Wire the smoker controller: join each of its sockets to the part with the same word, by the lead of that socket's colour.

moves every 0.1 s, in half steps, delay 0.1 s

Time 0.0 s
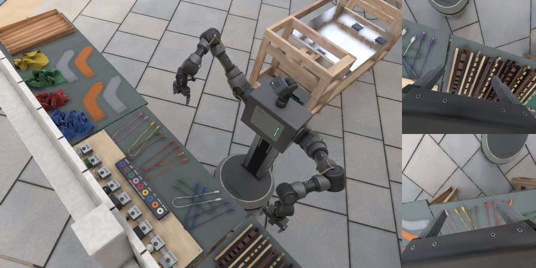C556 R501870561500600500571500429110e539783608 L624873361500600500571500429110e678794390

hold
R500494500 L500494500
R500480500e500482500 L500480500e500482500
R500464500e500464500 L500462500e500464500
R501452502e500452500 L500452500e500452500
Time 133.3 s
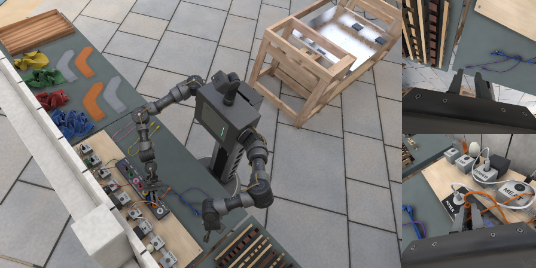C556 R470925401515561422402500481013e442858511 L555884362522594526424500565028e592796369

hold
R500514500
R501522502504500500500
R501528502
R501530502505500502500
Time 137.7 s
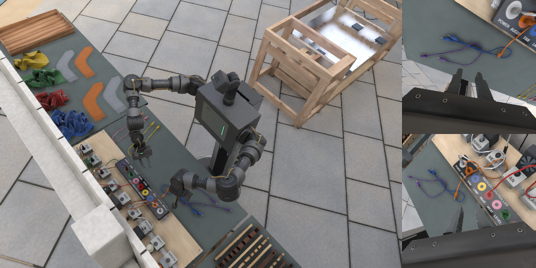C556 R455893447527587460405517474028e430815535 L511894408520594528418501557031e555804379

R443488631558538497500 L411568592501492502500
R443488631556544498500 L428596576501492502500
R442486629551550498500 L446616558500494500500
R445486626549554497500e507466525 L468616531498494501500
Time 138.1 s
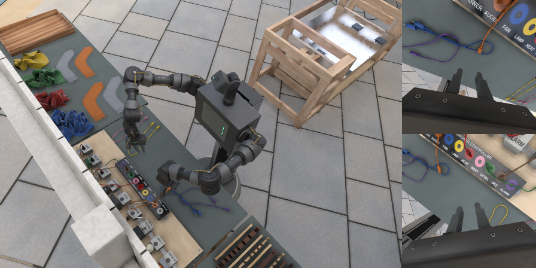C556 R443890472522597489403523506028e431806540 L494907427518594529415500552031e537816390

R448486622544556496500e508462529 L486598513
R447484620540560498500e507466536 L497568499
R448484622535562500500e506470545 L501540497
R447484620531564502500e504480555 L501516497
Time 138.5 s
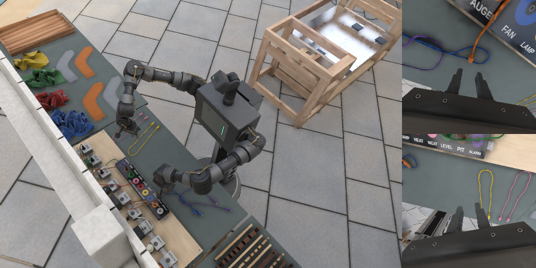C556 R433888496524597509414518547028e432799547 L489926431518594529414501550031e530830396

R448486618528562503500e504484555
R454488602523554503500e507484547 L500500500
R462490584516542502500e506488539
R475492554510526502500
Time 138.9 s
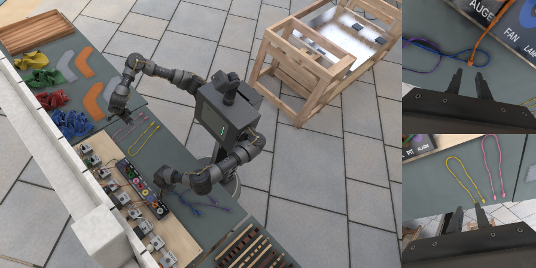C556 R423885519529595516440505580028e433796558 L489928431517594529414500550031e530831396

R486494532507514501500
hold
R498500505
hold
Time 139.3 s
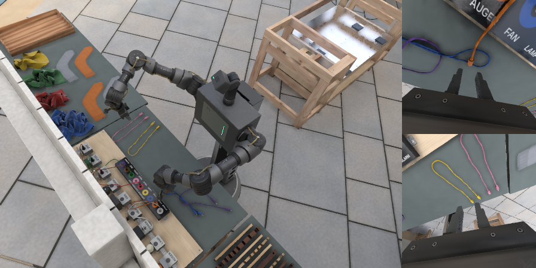C556 R419884527530594517451500587028e434795561 L489928431517594529414500550031e530831396

R500500500
hold
L500512500500498500497
L500536500502494499500
L500550500502492499496
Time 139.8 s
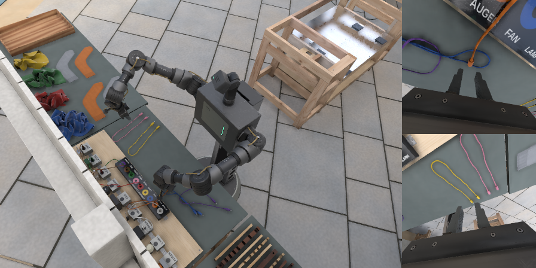C556 R419884527530594517451500587028e434795561 L489930431517594529413500549028e530832396

L498548501
L498534501
L500522500
L502512499
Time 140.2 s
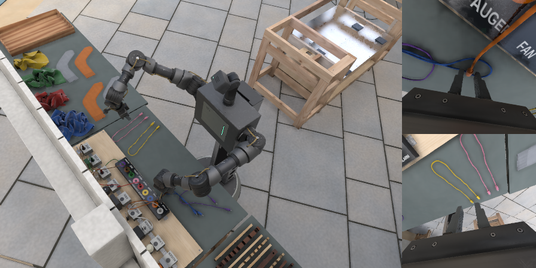C556 R419884527530594517451500587028e434795561 L489938431517594531412500547024e529839397

hold
hold
L500500500500500500476
hold
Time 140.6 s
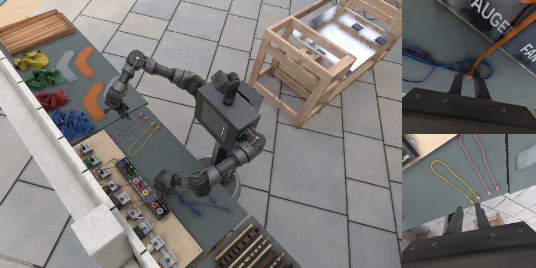C556 R419884527530594517451500587028e434795561 L489939431516594531412500547024e529840397

hold
hold
hold
hold
L502476488499500503500
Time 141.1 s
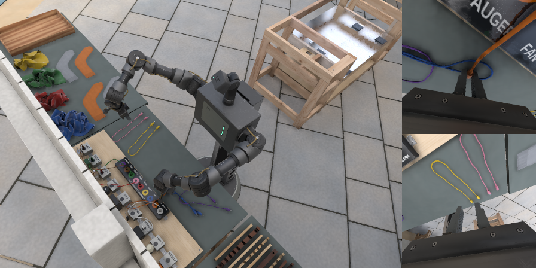C556 R419884527530594517451500587028e434795561 L489939431516594531412500547013e529840397

L504448474
L506414454494504507500e527422467
L511392443491506508500
L510370431486510513500
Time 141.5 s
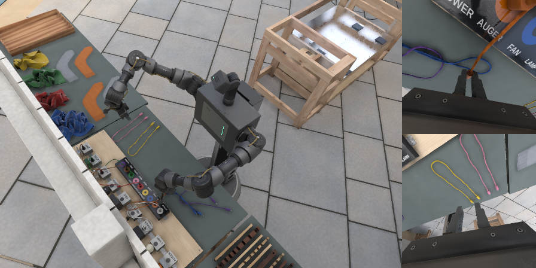C556 R419884527530594517451500587028e434795561 L490928425514595528412498548013e532833393

L511356424483512516500
L511350419482514519500
L511348413480514519500
L512358406478514520500
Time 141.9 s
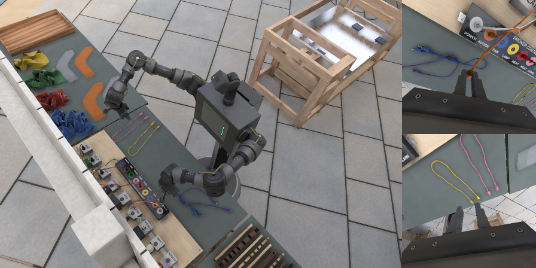C556 R419884527530594517451500587028e434795561 L492899410504599516417494555013e544810385

L512364395477516523500e582400489
L514378381476516525500e589414488
L516390369476516525500
L519408357475516524500
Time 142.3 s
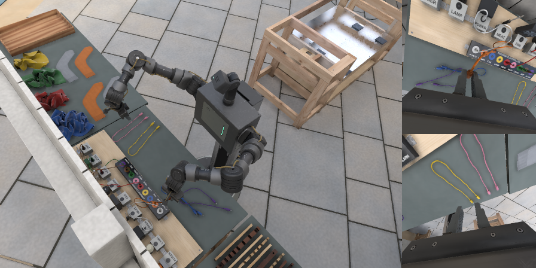C556 R419884527530594517451500587028e434795561 L494874388489599501425491565013e560790382

L521420345473516524500
L521438341474516526500
L521450335474516526500e578516464
L518476334473516524500e566536461
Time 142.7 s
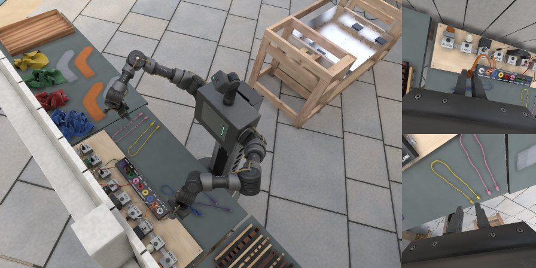C556 R419884527530594517451500587028e434795561 L498859358471595487434490575013e577785378

L516508339475516524500e557564454
L506566367475516524500
L498618403476516525500
L488654446477514523500
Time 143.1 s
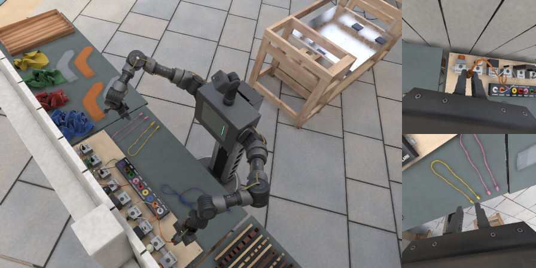C556 R419884527530594517451500587028e434795561 L500864329455586476445494583013e588795369

L484666472479512522500
L481668491483512520500
L481664495484512520500
L483648496488508514500
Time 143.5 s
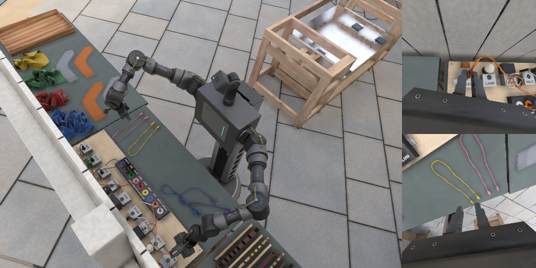C556 R419884527530594517451500587028e434795561 L497895323441575470453498588013e594817363

L488618497
L492580501497502503500
L493546505
L495520504501500502500
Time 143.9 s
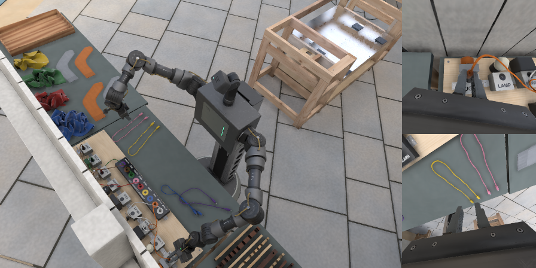C556 R419884527530594517451500587028e434795561 L496916322437571468455500589013e591834362

hold
L501502502
hold
hold
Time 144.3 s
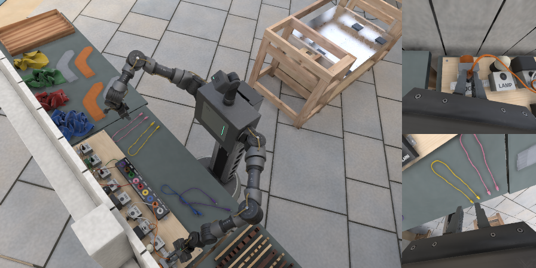C556 R419884527530594517451500587028e434795561 L495918322437571469455500589013e590836362

hold
L496508506
L491516510
L493522509
L497518503
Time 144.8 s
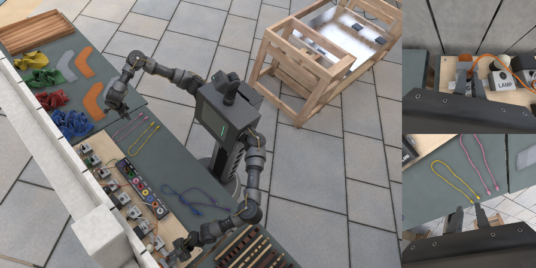C556 R419884527530594517451500587028e434795561 L494920323437571469455500589013e589837362

L501516502
L500512500
L500510500
L500508500
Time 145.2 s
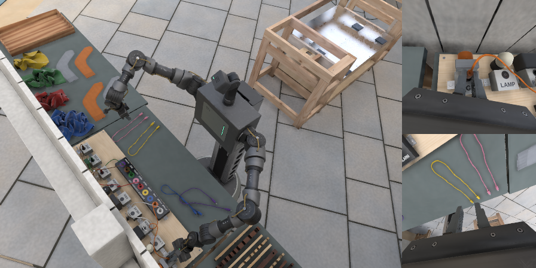C556 R419884527530594517451500587028e434795561 L494923323437571469455500589013e588839362

L500508500
L501510502
hold
hold
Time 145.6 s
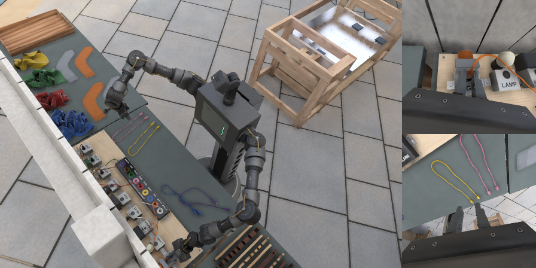C556 R419884527530594517451500587028e434795561 L494924323437570468455500589013e588840363

hold
L501514502501502497500
L501520502
L501526502503500497500
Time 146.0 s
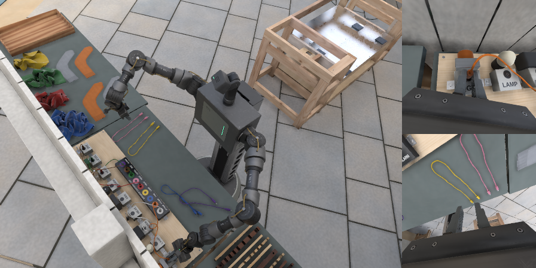C556 R419884527530594517451500587028e434795561 L494925323437571468456500590013e588841363

L501530502
L503532501502500495500
L503530501
L503528501504502494500
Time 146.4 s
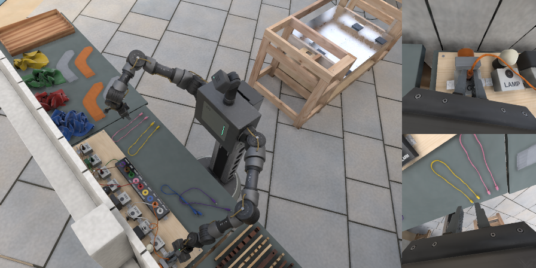C556 R419884527530594517451500587028e434795561 L494926323437571468455500589013e587842363

hold
L503518501503500497500
L501508502502500499500
L501502502
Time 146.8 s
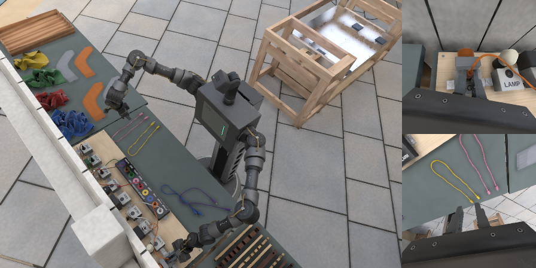C556 R419884527530594517451500587028e434795561 L494926323437571468455500589013e587842363

L501500502
L501498502500500500500
hold
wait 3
L501496502
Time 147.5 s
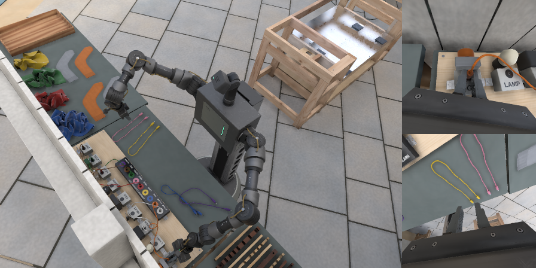C556 R419884527530594517451500587028e434795561 L494926323437571468455500589013e587842363

hold
hold
L501496502500500500515
hold
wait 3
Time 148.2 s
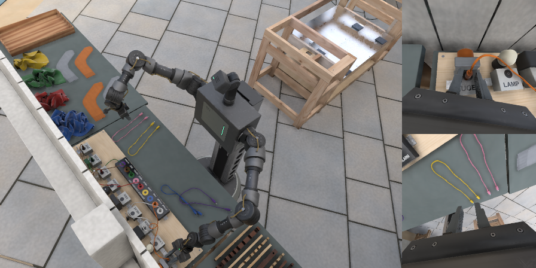C556 R419884527530594517451500587028e434795561 L494926324437571468455500589028e587841363

hold
L507492501500500500503
L518474507
L528444514501502497500
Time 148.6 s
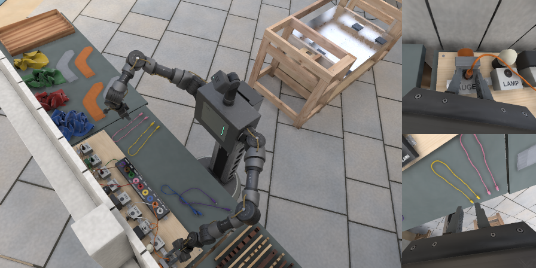C556 R419884527530594517451500587028e434795561 L495925324437571468455500589031e588841363

L534416518501504493500
L536398524502508484500
L540392533503514472500
L555414553505518465500e522408506
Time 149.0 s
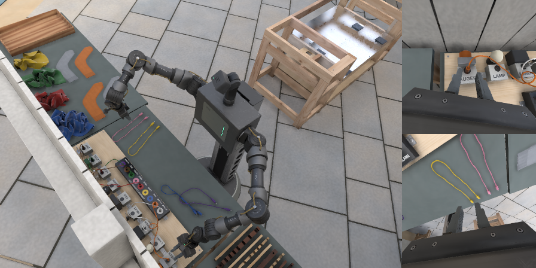C556 R419884527530594517451500587028e434795561 L502909328441575471459503591031e596830361

L580456579505518461500e527434506
L602496596505520456500e532464504
L610518601506520454500
L612528598506522452500
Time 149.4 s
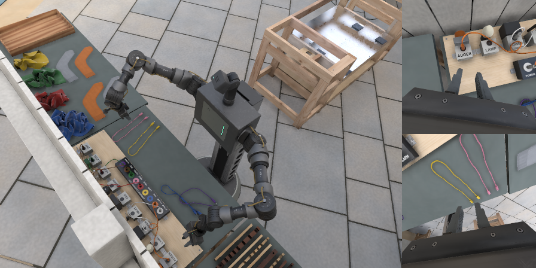C556 R419884527530594517451500587028e434795561 L517901343459589480472509596031e602817362

L610532601505524450500
L610532599507524449500e487494501
L610530599507522449500
L610530599507522451500e462492503
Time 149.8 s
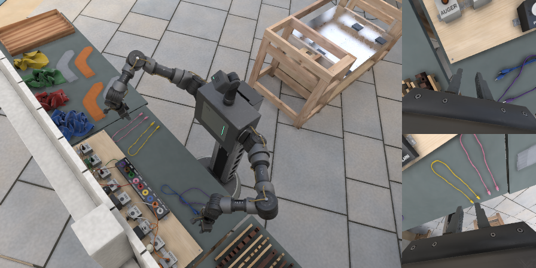C556 R419884527530594517451500587028e434795561 L539907363487598487491512599031e603814362

L612530598506522452500e450490504
L614530599506522452500e438496507
L612532598506522454500e433510505
L609538597507520456500e421528508
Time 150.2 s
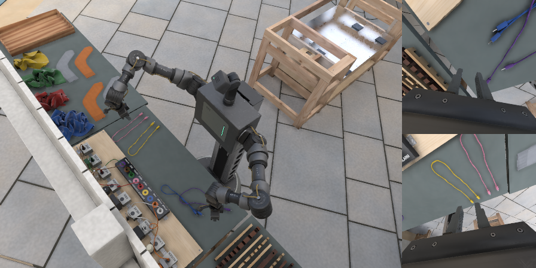C556 R419884527530594517451500587028e434795561 L560912381516598490509509599031e595813363

L608548595506518458500e407546511
L591560581505516465500e399554517
L566568557503512472500e409562517
L538560532502506484500e441558514
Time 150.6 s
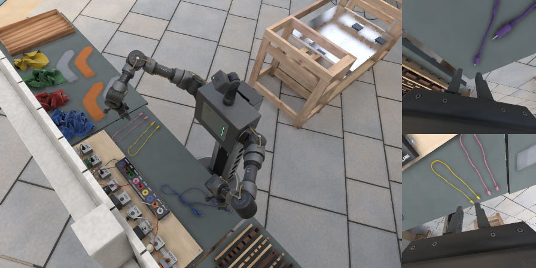C556 R419884527530594517451500587028e434795561 L579922398539591489522502597031e578821365

L517544514501502491500
L506522504501502497500
hold
L500502500
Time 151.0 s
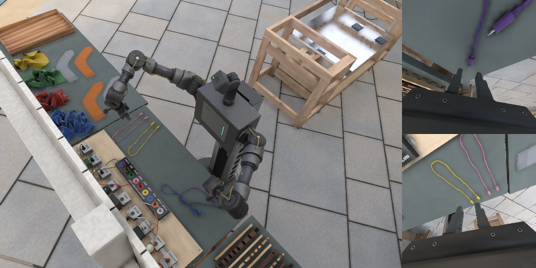C556 R419884527530594517451500587028e434795561 L583930401544589489525500597031e570829367

hold
hold
hold
hold
L502524499500496500497
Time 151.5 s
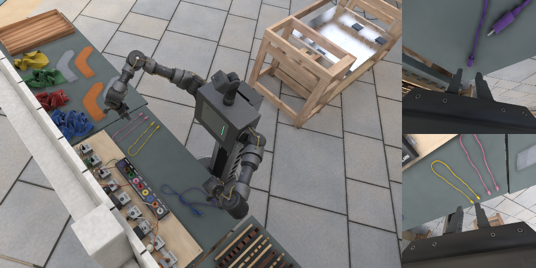C556 R419884527530594517451500587028e434795561 L583930401544589489525500597031e570830367

L502546499500494500494
L502552499
L502542499
L500528500
